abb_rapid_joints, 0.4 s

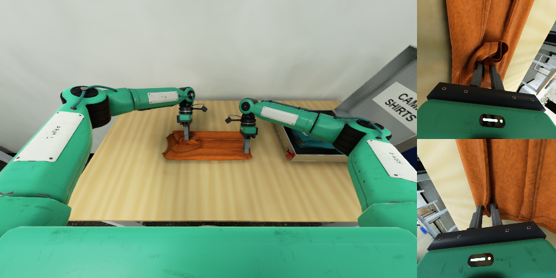R joints 73 34 -88 85 104 -103 -37, 526 -181 24, -58 0 -82, 82 -1 -58, 20. L joints 87 17 -110 64 -58 96 -47, 597 110 35, -58 0 -82, -82 0 58, 20. Torso joints 595. Base. Head 0 50. Camera 133 0 581, 64 0 -77, 0 -100 0
T_ROB_R: MoveAbsJ [73.4,33.8,-88.1,84.7,104.4,-103.0,-36.5], vmax, fine, tool0;
T_ROB_R: g_MoveTo 19.8;
T_ROB_L: MoveAbsJ [87.4,17.1,-109.8,64.2,-58.4,95.8,-46.6], vmax, fine, tool0;
T_ROB_L: g_MoveTo 19.9;
Set_torso [595.1];
Set_base [0.0,0.0,0.0];
Set_head [0.1,50.1];

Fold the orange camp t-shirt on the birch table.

T_ROB_R: MoveAbsJ [74.9,33.3,-87.3,83.5,104.2,-104.0,-37.0], vmax, fine, tool0;
T_ROB_R: g_MoveTo 24.7;
T_ROB_L: MoveAbsJ [88.9,16.6,-109.3,62.9,-59.0,96.3,-47.0], vmax, fine, tool0;
T_ROB_L: g_MoveTo 24.9;
